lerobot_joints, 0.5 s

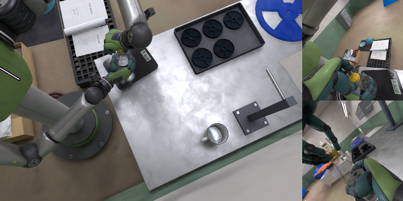R joints 28 -7 -74 82 42 -16 65, 309 376 129, -45 87 -21, 88 47 0, 36, tips 15 17 123, 21 68 125, 5 68 125, -13 74 121, -27 77 109. L joints 100 73 -103 116 118 -112 -131, 319 359 238, 0 1 -100, 100 4 0, 27, tips 12 -26 124, 21 -70 126, 3 -66 126, -12 -61 122, -27 -63 109. Camera 627 56 1071, -12 21 -97, 87 49 0
{"right_j1.pos": 27.5, "right_j2.pos": -7.4, "right_j3.pos": -73.9, "right_j4.pos": 81.6, "right_j5.pos": 41.7, "right_j6.pos": -16.5, "right_j7.pos": 65.2, "right_grip.pos": 37, "right_thumb_x.pos": 15.2, "right_thumb_y.pos": 17.3, "right_thumb_z.pos": 123.3, "right_index_x.pos": 21.0, "right_index_y.pos": 67.5, "right_index_z.pos": 124.6, "right_middle_x.pos": 4.5, "right_middle_y.pos": 68.5, "right_middle_z.pos": 125.1, "right_ring_x.pos": -12.6, "right_ring_y.pos": 74.2, "right_ring_z.pos": 121.3, "right_little_x.pos": -27.1, "right_little_y.pos": 77.4, "right_little_z.pos": 108.8, "left_j1.pos": 100.1, "left_j2.pos": 73.4, "left_j3.pos": -102.9, "left_j4.pos": 116.3, "left_j5.pos": 117.9, "left_j6.pos": -111.8, "left_j7.pos": -130.7, "left_grip.pos": 28, "left_thumb_x.pos": 12.1, "left_thumb_y.pos": -25.8, "left_thumb_z.pos": 124.2, "left_index_x.pos": 20.6, "left_index_y.pos": -69.9, "left_index_z.pos": 125.5, "left_middle_x.pos": 2.8, "left_middle_y.pos": -66.0, "left_middle_z.pos": 125.6, "left_ring_x.pos": -12.3, "left_ring_y.pos": -61.2, "left_ring_z.pos": 122.0, "left_little_x.pos": -27.3, "left_little_y.pos": -62.6, "left_little_z.pos": 109.1}

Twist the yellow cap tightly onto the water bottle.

{"right_j1.pos": 27.4, "right_j2.pos": -7.2, "right_j3.pos": -74.0, "right_j4.pos": 81.7, "right_j5.pos": 41.6, "right_j6.pos": -16.0, "right_j7.pos": 65.0, "right_grip.pos": 22, "right_thumb_x.pos": 13.6, "right_thumb_y.pos": 53.4, "right_thumb_z.pos": 113.2, "right_index_x.pos": 20.0, "right_index_y.pos": 46.8, "right_index_z.pos": 118.3, "right_middle_x.pos": 4.1, "right_middle_y.pos": 55.1, "right_middle_z.pos": 120.1, "right_ring_x.pos": -11.9, "right_ring_y.pos": 68.7, "right_ring_z.pos": 120.2, "right_little_x.pos": -26.8, "right_little_y.pos": 73.2, "right_little_z.pos": 108.8, "left_j1.pos": 97.2, "left_j2.pos": 88.9, "left_j3.pos": -98.8, "left_j4.pos": 115.4, "left_j5.pos": 126.4, "left_j6.pos": -89.4, "left_j7.pos": -91.0, "left_grip.pos": 49, "left_thumb_x.pos": 15.2, "left_thumb_y.pos": -16.7, "left_thumb_z.pos": 124.3, "left_index_x.pos": 20.7, "left_index_y.pos": -77.5, "left_index_z.pos": 125.6, "left_middle_x.pos": 4.0, "left_middle_y.pos": -78.0, "left_middle_z.pos": 125.5, "left_ring_x.pos": -12.3, "left_ring_y.pos": -77.3, "left_ring_z.pos": 122.0, "left_little_x.pos": -27.3, "left_little_y.pos": -79.7, "left_little_z.pos": 109.6}
